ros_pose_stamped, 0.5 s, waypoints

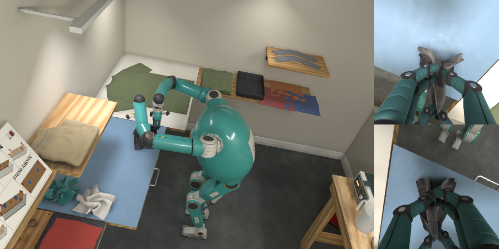R 428 -41 927, 2 2 -100, -44 90 1, 0, tips 0 -11 145, 12 2 145, -12 0 147. L 529 7 928, -1 0 -100, 43 -90 0, 0, tips 0 14 145, 12 -2 145, -12 0 147. Base. Camera 168 1560 2351, 3 -77 -64, -98 -14 13
right_pose: {position: {x: 0.4275, y: -0.0411, z: 0.9273}, orientation: {x: -0.226, y: 0.974, z: 0.006, w: 0.014}}
right_gripper: {position: 0.0000}
right_thumb: {thumb_x: 0.0000, thumb_y: -0.0114, thumb_z: 0.1449}
right_index: {index_x: 0.0115, index_y: 0.0021, index_z: 0.1451}
right_middle: {middle_x: -0.0115, middle_y: 0.0002, middle_z: 0.1466}
left_pose: {position: {x: 0.5288, y: 0.0072, z: 0.9279}, orientation: {x: 0.975, y: 0.223, z: -0.006, w: 0.001}}
left_gripper: {position: 0.0000}
left_thumb: {thumb_x: 0.0000, thumb_y: 0.0143, thumb_z: 0.1448}
left_index: {index_x: 0.0115, index_y: -0.0016, index_z: 0.1453}
left_middle: {middle_x: -0.0115, middle_y: 0.0000, middle_z: 0.1466}
base: {forward: 0.0000, left: 0.0000, turn_left: 0.000}

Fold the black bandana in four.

right_pose: {position: {x: 0.4122, y: -0.0717, z: 0.9517}, orientation: {x: -0.378, y: 0.926, z: 0.008, w: 0.009}}
right_thumb: {thumb_x: 0.0000, thumb_y: 0.0011, thumb_z: 0.1393}
right_index: {index_x: 0.0115, index_y: -0.0053, index_z: 0.1414}
right_middle: {middle_x: -0.0115, middle_y: -0.0110, middle_z: 0.1409}
left_pose: {position: {x: 0.4893, y: 0.0022, z: 0.9523}, orientation: {x: 0.928, y: 0.372, z: -0.006, w: 0.002}}
left_gripper: {position: 0.0004}
left_thumb: {thumb_x: 0.0000, thumb_y: 0.0005, thumb_z: 0.1389}
left_index: {index_x: 0.0115, index_y: 0.0070, index_z: 0.1411}
left_middle: {middle_x: -0.0115, middle_y: 0.0117, middle_z: 0.1408}
